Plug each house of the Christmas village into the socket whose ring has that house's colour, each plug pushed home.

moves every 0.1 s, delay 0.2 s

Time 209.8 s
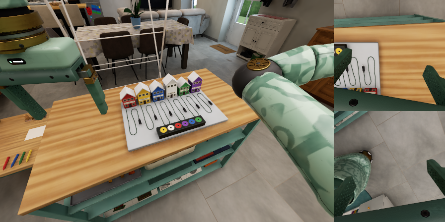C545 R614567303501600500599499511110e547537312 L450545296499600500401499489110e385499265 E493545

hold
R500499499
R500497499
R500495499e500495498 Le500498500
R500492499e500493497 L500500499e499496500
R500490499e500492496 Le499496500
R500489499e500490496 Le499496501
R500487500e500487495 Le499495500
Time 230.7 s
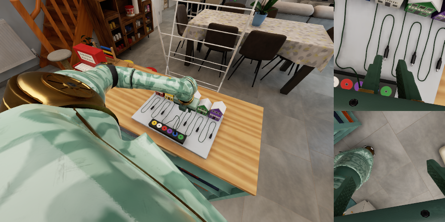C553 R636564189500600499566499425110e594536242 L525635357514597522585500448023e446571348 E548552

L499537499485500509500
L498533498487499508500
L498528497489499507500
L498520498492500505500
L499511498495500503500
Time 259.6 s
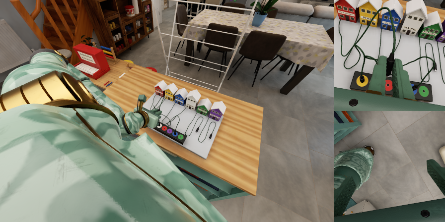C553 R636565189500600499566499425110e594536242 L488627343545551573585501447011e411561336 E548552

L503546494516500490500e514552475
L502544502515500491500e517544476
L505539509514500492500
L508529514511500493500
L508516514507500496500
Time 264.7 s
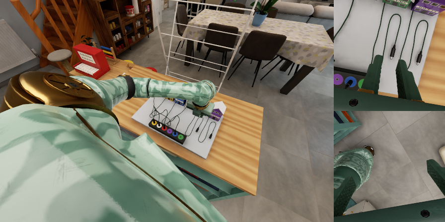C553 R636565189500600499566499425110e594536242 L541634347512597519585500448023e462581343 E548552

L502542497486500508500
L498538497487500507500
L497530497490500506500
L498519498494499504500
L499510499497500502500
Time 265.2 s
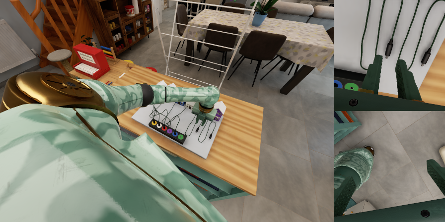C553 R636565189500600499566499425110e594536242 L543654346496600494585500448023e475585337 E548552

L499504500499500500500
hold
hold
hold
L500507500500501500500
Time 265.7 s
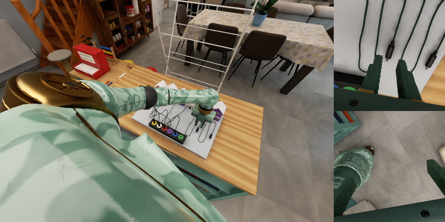C553 R636565189500600499566499425110e594536242 L543657346495599491586500448023e476586336 E548552

L500515500500502500500
L500520499501502500500
L500520500501502500500
L500516500
L500511500
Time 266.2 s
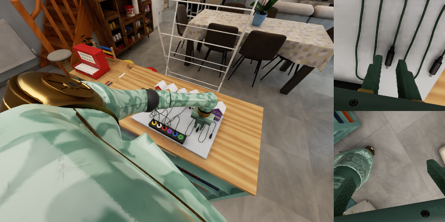C553 R636565189500600499566499425110e594536242 L543665346494599491584500446023e479588333 E548552

L500507499
L500504499
hold
hold
L499499501500500500477
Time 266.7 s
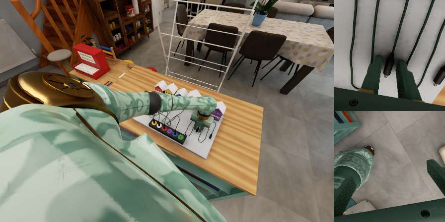C553 R636565189500600499566499425110e594536242 L543669346494599491584500445023e481589331 E548552

hold
hold
hold
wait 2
L500490500503500498500
L501479501507500496500
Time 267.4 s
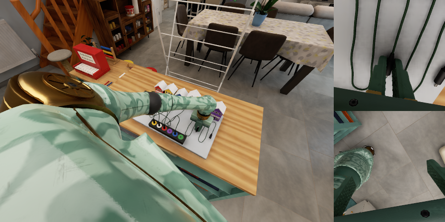C553 R636565189500600499566499425110e594536242 L543668346494599491584500445011e480589331 E548552

L501468502511500493500
L502459503514500491500
L502454503515500491500
L502454502515500491500
L500454501515500491500
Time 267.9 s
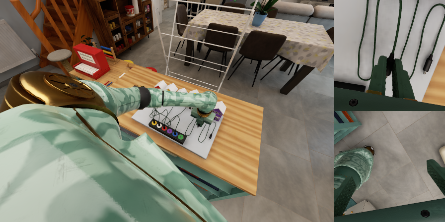C553 R636565189500600499566499425110e594536242 L544651347508599513584500445011e468586338 E548552

L497455500515499490500
L490459494515499490500
L482464487516500491500
L475474481516500491500
L470484477516500491500
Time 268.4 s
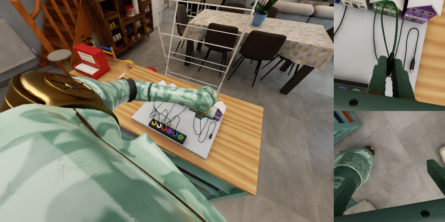C553 R636565189500600499566499425110e594536242 L540628345525588540584500446011e456582342 E548552

L467492476516499491500
L467497476516499491500
L467501474516499490500
L468505475516499490500
L471515479516499490500
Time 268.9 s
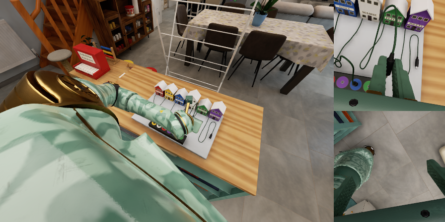C553 R636565189500600499566499425110e594536242 L523623332539567563584501446011e440586337 E548552

L476525483516500490500
L485533489516500491500
L493539494516500491500
L499541500515500490500
L502539505515500491500
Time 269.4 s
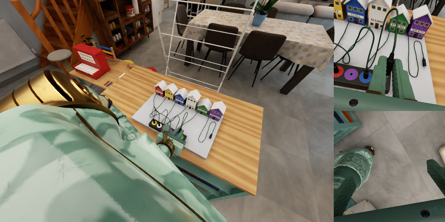C553 R636565189500600499566499425110e594536242 L513637325549537579585501447011e434593327 E548552

L506533510513500492500e519516486
L508524514511500493500
L508512514508500495500
L506504511505500498500
L503500506502500499500
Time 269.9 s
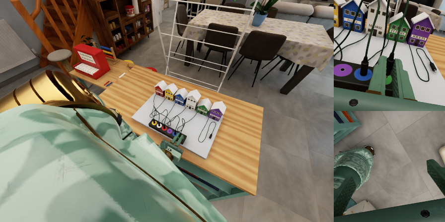C553 R636565189500600499566499425110e594536242 L516652330553511584585500447011e442601319 E548552

hold
hold
L500503500
L499505501
L499506500
L500506500
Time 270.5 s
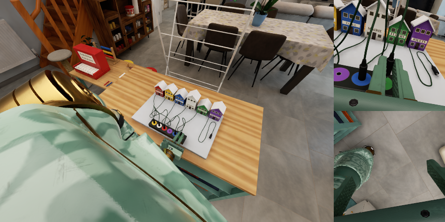C553 R636565189500600499566499425110e594536242 L517653332553508584585500447011e444602319 E548552

L500507500
L500508500
L500509500
L500510500
L500509500
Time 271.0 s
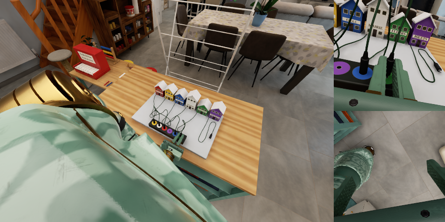C553 R636565189500600499566499425110e594536242 L517656332553507584585500447011e445603317 E548552

hold
L500502500
L500499500
hold
hold
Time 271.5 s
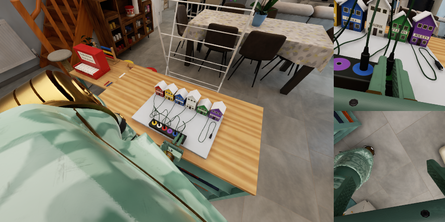C553 R636565189500600499566499425110e594536242 L517657332553508584585501447011e445603317 E548552

hold
hold
L500499500500500500512
hold
hold
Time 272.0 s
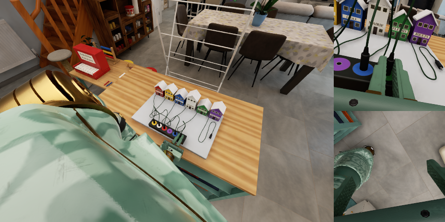C553 R636565189500600499566499425110e594536242 L517657332553509584585500447011e445603317 E548552

hold
L499499499
L496494494497500502500
L493487490493500504500
L493477488489500506500
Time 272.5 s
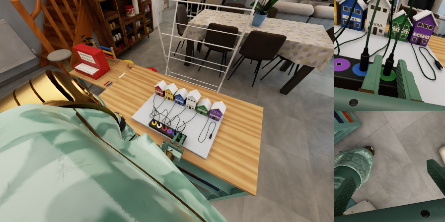C553 R636565189500600499566499425110e594536242 L516656331553511584585501447023e444603318 E548552

L494467489486500508500e483481521
L496462493485500509500
L499461496485500509500
L504461499485500509500
L510463502484500509500
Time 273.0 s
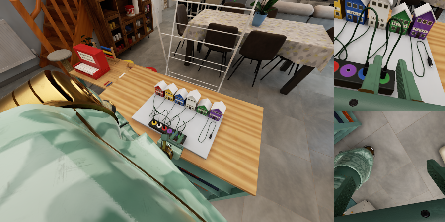C553 R636565189500600499566499425110e594536242 L514640326549539578585500447023e435593327 E548552

L520470505485500509500
L529478507485500509500
L536487509485500509500e534503508
L538496509484500509500e539502508
L539500509484500510500
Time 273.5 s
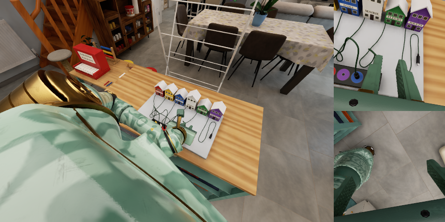C553 R636565189500600499566499425110e594536242 L526626329539568563585500447023e443590333 E548552

L539501509484500510500
L539502509484500509500
L538503509484500509500
L537507509484500509500
L535513508484500509500
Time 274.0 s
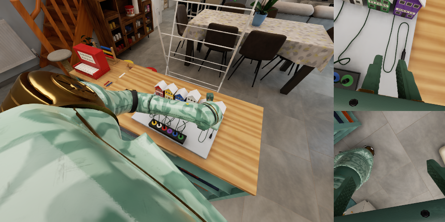C553 R636564189500600499566499425110e594536242 L547627334523589539585501448023e466589335 E548552

L529523505484500508500
L522532503484500508500
L512540501484500509500
L504542499485499509500
L499539497487499508500
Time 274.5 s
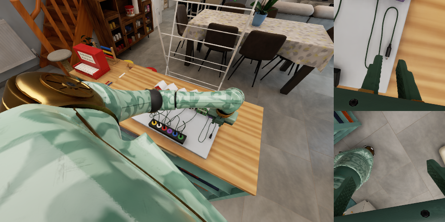C553 R636565189500600499566499425110e594536242 L561641337506599510585500448023e485587331 E548552

L497534497489500506500
L497524498492500504500
L498515499495500503500
L499507500
hold
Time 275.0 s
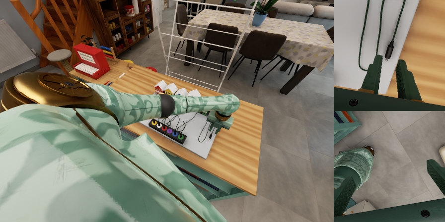C553 R636565189500600499566499425110e594536242 L561656336495599491586500449023e494587325 E548552

hold
hold
L499508499500501500500
L499516498500502500500
L499520498500503500500
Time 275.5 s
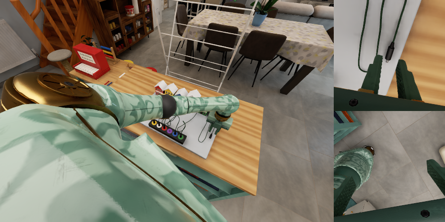C553 R636564189500600499566499425110e594536242 L561658336495599491585500448023e495587325 E548552

L499519499
L500515500
L500511499
L500507500
L500504500
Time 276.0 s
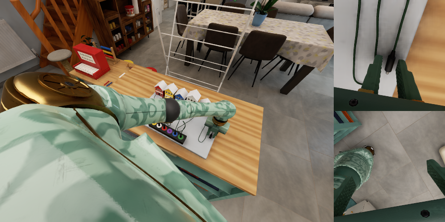C553 R636565189500600499566499425110e594536242 L560667335494599491584500446023e498588321 E548552

hold
hold
L500500500500500500477
hold
hold
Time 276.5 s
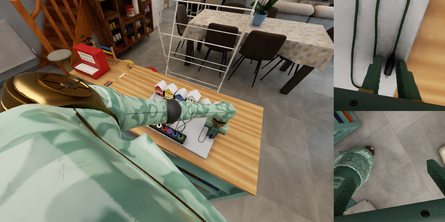C553 R636565189500600499566499425110e594536242 L560668335494599491584500446011e499588320 E548552

hold
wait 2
L500488501503500498500
L500475502507500495500
L500461502511500493500
L500450502514500492500
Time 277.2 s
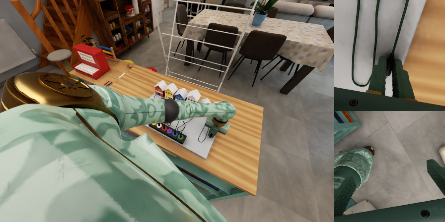C553 R636565189500600499566499425110e594536242 L561663335498600496584500446011e493589323 E548552

L500445503515500491500
L499445503515500491500
L492447503515500491500
L481452502515499491500
L467463500516499491500
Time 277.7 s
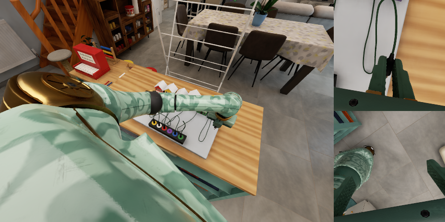C553 R636565189500600499566499425110e594536242 L560635337515596523584500446011e479588333 E548552

L456476498516500491500e451503507
L450488498516500491500
L447495498516499491500
L446498498516499491500
L447497497515500491500
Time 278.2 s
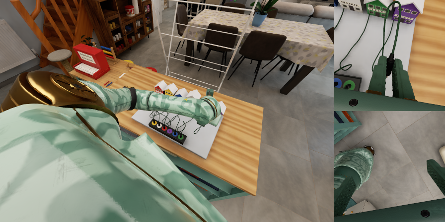C553 R636565189500600499566499425110e594536242 L537624337531581549584500446011e454588337 E548552

L447497497516500490500
L447498497516499490500
L449504497516499491500
L451512497516499491500
L462526498516499490500
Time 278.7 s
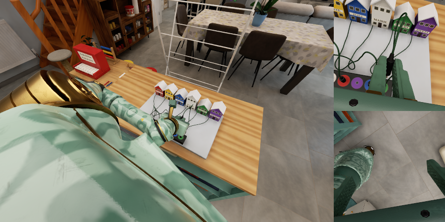C553 R636565189500600499566499425110e594536242 L510623335544557569585500447011e425579335 E548552

L474539500516500490500
L487547502516500491500e506527482
L497547504515500491500e516533480
L506541509514500492500e521532481
L509531513511500493500
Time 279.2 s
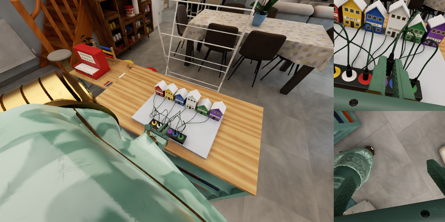C553 R636565189500600499566499425110e594536242 L498643336552525582585500447011e422587326 E548552

L508518514507500495500
L506506512504499498500
L504501507502499499500
hold
hold
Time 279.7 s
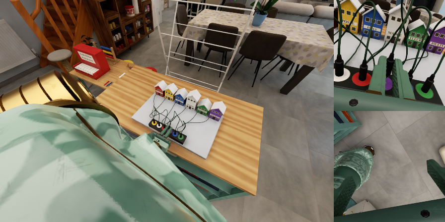C553 R636565189500600499566499425110e594536242 L502652342553510584585500447011e429595322 E548552

L499499500
L499500500
L498503499
L497505498
L498506499
L500506499
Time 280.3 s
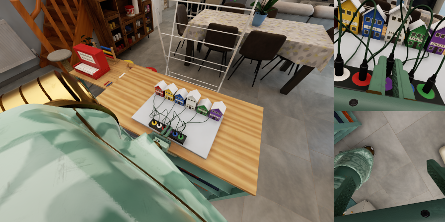C553 R636565189500600499566499425110e594536242 L501653341553510584585500447011e429596321 E548552

L500507500
L500508500
L499509500
L499510500
L499509501
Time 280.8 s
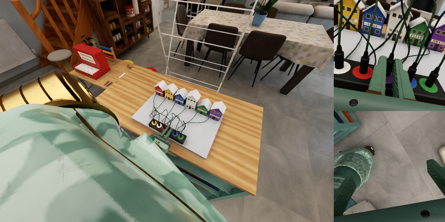C553 R636565189500600499566499425110e594536243 L502656342553508584585500447011e431597320 E548552

hold
L498501501
L499499501
L499498500
hold
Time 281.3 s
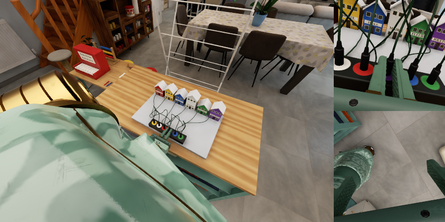C553 R636565189500600499566499425110e594536242 L501657341553510584585499447011e431598319 E548552

hold
L499498500501500500512
hold
hold
L499500500
L499499499
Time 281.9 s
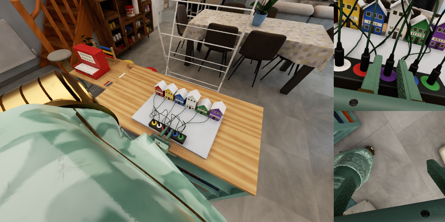C553 R636565189500600499566499425110e594536242 L501657341553510584585500447023e431597319 E548552

L495493493499500501500
L489484486498500502522
L483471483496500502500
L479460484496500503540e474474513
L480458489496500503540e476471515
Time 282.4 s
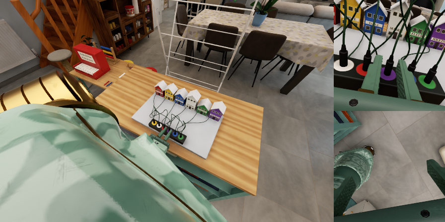C553 R636565189500600499566499425110e594536242 L498652337553513584585500447044e424593321 E548552

L484462493497500502539e481474512
L489472496498500501500
L493482498
L497491499500500500500
hold
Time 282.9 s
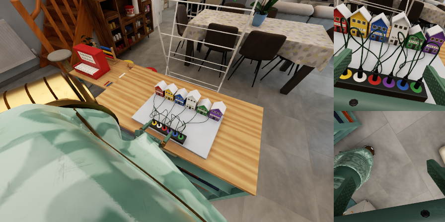C553 R636565189500600499566499425110e594536242 L490634333552521583585500447110e415581327 E548552

hold
hold
hold
hold
hold
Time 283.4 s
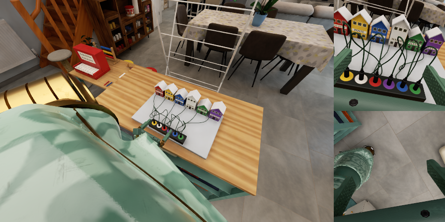C553 R636565189500600499566499425110e594536242 L489633333552521583585500447110e415581327 E548552

hold
hold
hold
hold
hold
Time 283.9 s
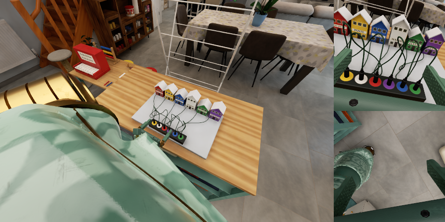C553 R636565189500600499566499425110e594536242 L489633333552521583585500447110e415581327 E548552

done
